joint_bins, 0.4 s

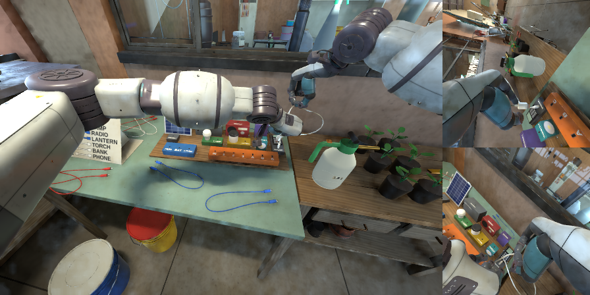R joints 120 50 -77 102 71 -72 37, 810 -183 299, 0 0 -100, 96 29 0, 0, tips 24 48 134, 28 64 136, 9 56 80. L joints 121 25 -96 105 49 -44 -5, 785 -146 190, 68 4 -73, -4 100 2, 11, tips 22 -36 153, 23 -81 155, 9 -54 93. Torso joints 393. Base. Camera 234 12 571, 74 10 -66, 14 -99 0

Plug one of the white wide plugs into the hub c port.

128 128 128 128 128 128 128 1 128 128 128 128 128 128 128 128 128 128 128 128 128 128 128 128 19 128 125 128 129 130 128 128 128 128 128 128 128 128
